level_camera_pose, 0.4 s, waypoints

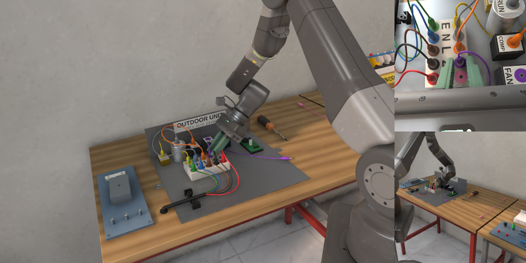R 3 505 834, -66 71 -25, -36 0 93, 19. Base. Camera 1333, -4 46 89, 100 10 0
R501626458434571475464500593019 B500500500

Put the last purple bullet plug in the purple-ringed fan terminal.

R502625459435571475464500593019
